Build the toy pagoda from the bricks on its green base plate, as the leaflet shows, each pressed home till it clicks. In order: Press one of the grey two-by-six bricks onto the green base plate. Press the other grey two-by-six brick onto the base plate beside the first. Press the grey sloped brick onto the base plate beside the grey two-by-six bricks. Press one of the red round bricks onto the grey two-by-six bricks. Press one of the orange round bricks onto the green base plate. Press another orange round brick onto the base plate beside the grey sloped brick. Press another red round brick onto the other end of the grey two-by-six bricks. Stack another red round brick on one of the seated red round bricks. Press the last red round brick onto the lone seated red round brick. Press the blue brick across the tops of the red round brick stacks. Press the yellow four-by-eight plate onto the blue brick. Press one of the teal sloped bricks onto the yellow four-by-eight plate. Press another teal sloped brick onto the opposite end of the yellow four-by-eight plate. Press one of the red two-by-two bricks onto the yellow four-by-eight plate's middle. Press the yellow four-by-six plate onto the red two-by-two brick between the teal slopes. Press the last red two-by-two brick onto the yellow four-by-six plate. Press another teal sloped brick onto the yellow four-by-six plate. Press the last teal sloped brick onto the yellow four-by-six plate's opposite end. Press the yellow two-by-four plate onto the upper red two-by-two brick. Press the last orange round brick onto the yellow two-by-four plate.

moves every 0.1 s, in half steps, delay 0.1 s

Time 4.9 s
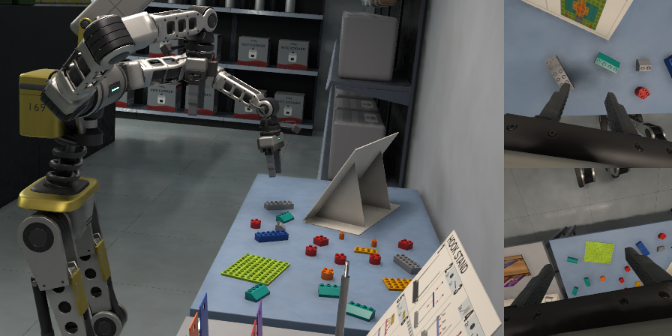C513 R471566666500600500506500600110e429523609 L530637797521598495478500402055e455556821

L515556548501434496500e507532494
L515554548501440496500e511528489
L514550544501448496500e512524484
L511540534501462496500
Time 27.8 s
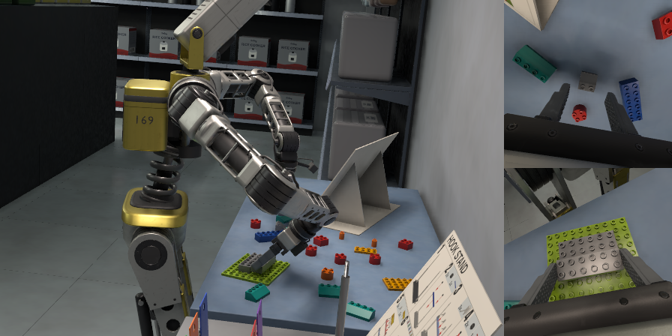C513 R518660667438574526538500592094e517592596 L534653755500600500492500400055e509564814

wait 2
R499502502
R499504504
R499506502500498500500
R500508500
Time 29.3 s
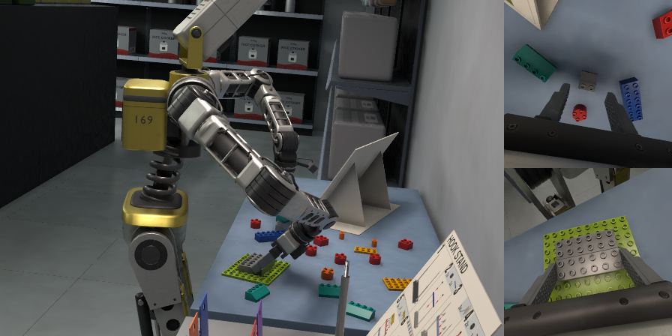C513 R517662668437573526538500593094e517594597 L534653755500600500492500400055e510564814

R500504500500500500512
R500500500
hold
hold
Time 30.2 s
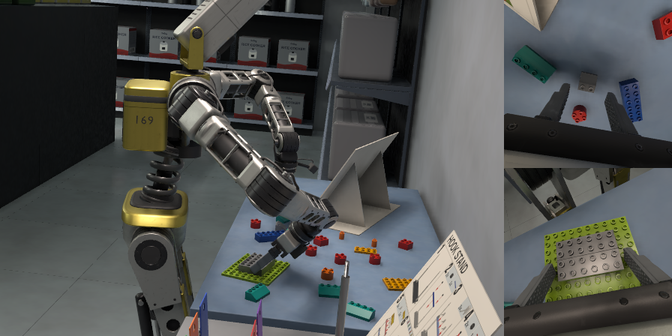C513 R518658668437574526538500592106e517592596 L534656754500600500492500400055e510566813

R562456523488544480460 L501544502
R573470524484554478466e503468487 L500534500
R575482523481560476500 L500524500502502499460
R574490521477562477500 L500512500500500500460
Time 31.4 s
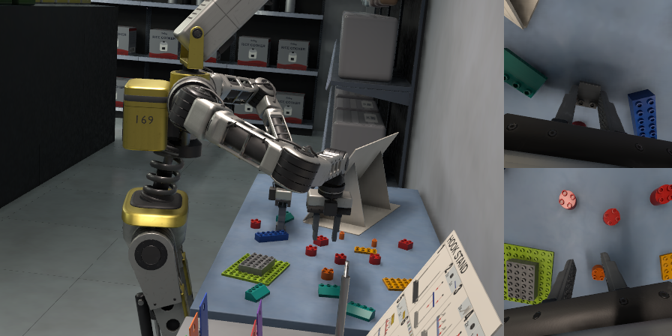C513 R562646679500600509600501490039e533582611 L535665755500600500492500400030e512571811

R540492510486526502500
R522496504
R507500502498504501500
hold
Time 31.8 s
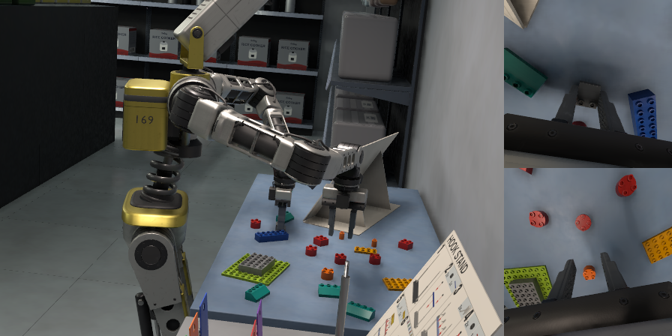C513 R569644681500600500596500473039e536582617 L534665755500600500492500400030e512571811

hold
L499478496500502500500
L496456486500508500500
L491454467500530500500
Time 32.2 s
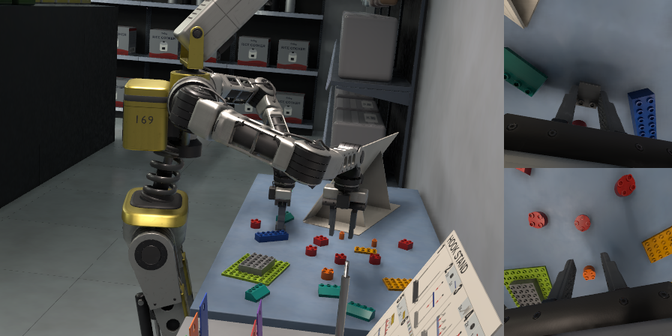C513 R569644681500600500596500473039e536582617 L534662754500600500490500400030e512568811

L484464450500552500500e530474473
L483476445500562500500
L483484445500566500500
L484490448500568500500
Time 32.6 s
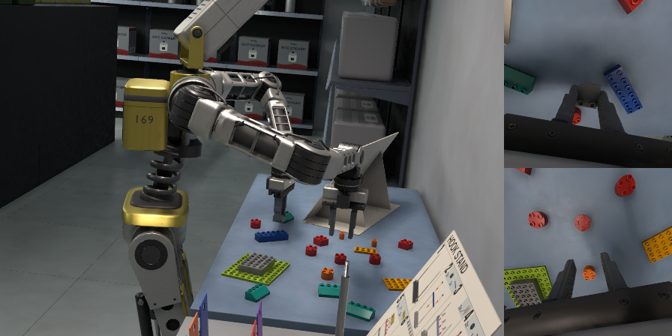C513 R569644681500600500596500473039e536582617 L532655745500600500459500409030e517565806

L487492452500568500500
L487492454500568500500e530488459
L486492454498568501500e529484455
L486492456500568500500e526488458
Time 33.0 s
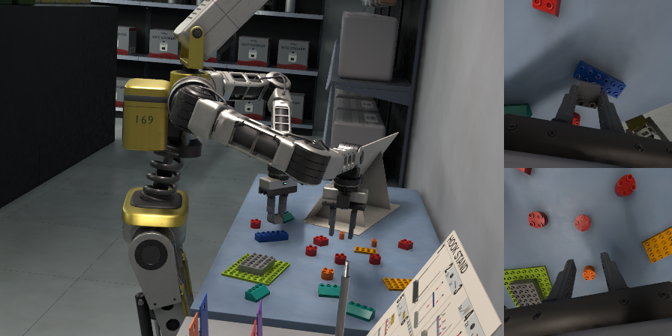C513 R569644681500600500596500473039e536582617 L528653733501600500415501447030e526562795

L487492458500568500500e522492459
L488494458501568502500e523488454
L489494459500568500500
L489494459500568500500
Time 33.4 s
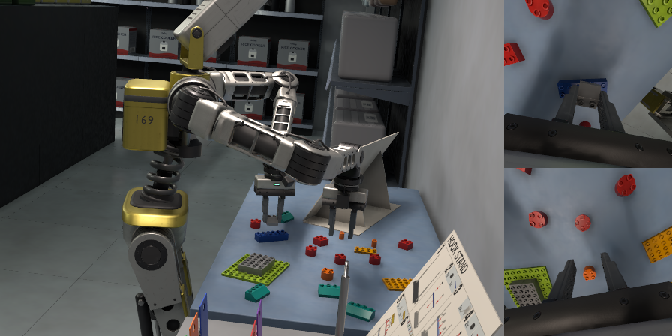C513 R569644681500600500596500473039e536581617 L525651723500600500400500496030e531560785

L487494460500568500500
L489492459500568500500
L489492459498568501500
L487494460500568500500
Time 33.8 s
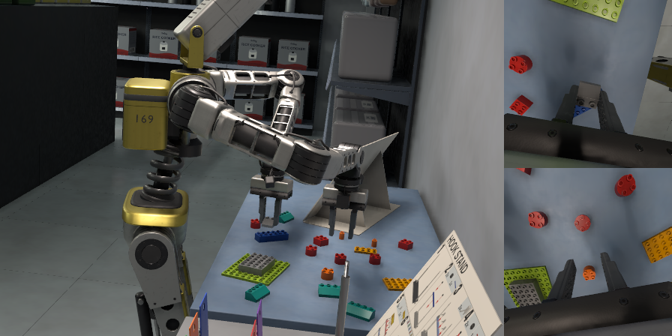C513 R569644681500600500596500473039e536581617 L523650714501600500412501547030e534559775

L487494460500570500500
L488492458500570500500e507488450
L488492456500568500500e506484447
L487492454500568500500e504490447
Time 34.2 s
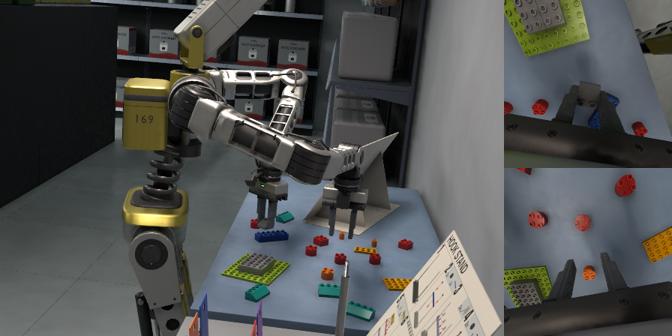C513 R569644681500600500596500473039e536582617 L520648705501600500447500585030e535556764

L485492452500568500500e501498452
Re501498498 L484492450500568500500e501500450
L486490448500568500500
L483490445500564500500
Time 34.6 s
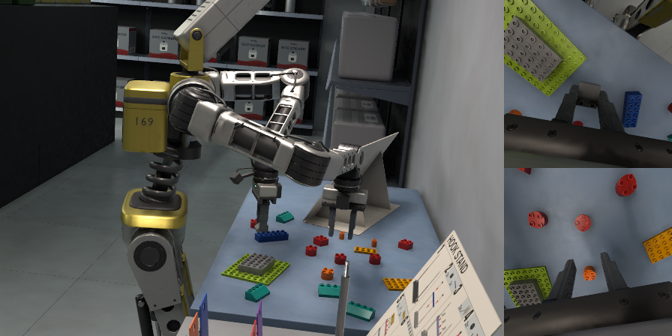C513 R569644681500600500596500473039e537581617 L517646694501600500496500600030e536555753

L483494445500558500500
L487492454500544500500
L489494468500528500500
L493496483500514500500
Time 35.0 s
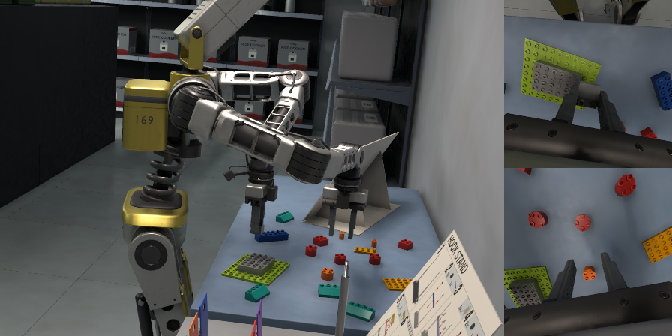C513 R569644681500600500596500473039e537581617 L513645684501600500534500594030e534556743

hold
hold
hold
hold
hold
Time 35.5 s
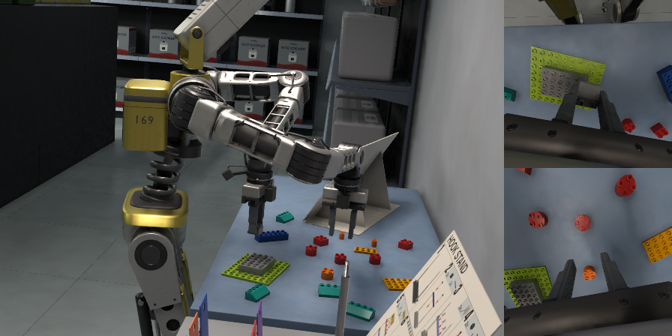C513 R569644681500600500596500473039e537581617 L513644682501600500538500593030e534556743

Le503526510
Le506548521
Le505556526
Le500562523
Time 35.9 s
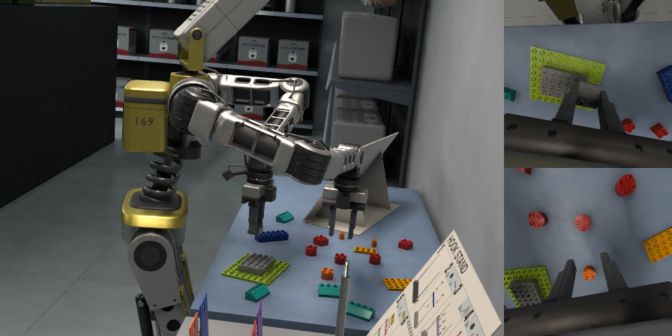C513 R569644681500600500596500473039e537582617 L513644682500600500538500593030e535564746

L500502500e498562521
L500502500500500500500e497538513
Le499516504
hold
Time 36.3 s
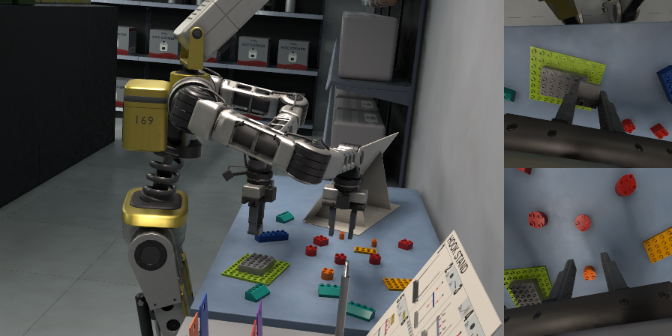C513 R569644681500600500596500473039e537581617 L513645682500600500538500593030e535573749

hold
R506500469 L500500500
R514500436
R520500405
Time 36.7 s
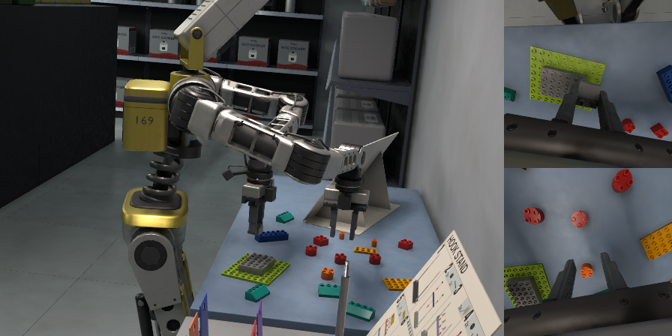C513 R571644675500600500596500473039e534580613 L513645682500600500538500593030e535573749

R523500392
R519500408
R514502438
R508502469
